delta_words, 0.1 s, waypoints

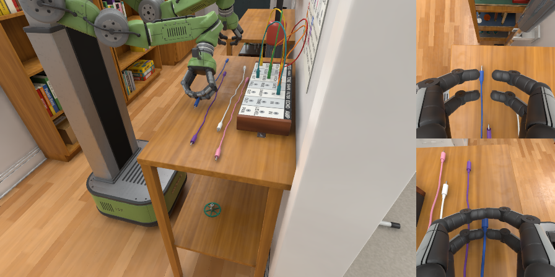R -55 380 702, -20 73 -66, -96 0 29, 0, tips 18 -4 131, 18 5 131, -18 7 130, -18 -10 131. L 81 331 1129, 12 91 41, 96 0 -28, 16, tips 18 16 131, 18 -16 131, -18 -16 130, -18 16 130. Base. Camera 1183, -3 61 79, 100 4 0

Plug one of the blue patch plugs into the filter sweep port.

R right 3 up 5 away 4 tipaway 7 tipright 2 open 1t500519484i500471474m500474478r500528478 L right 1 near 1 tipaway 0 close 1t500500500i500500500m500500500r500500500 B501500500
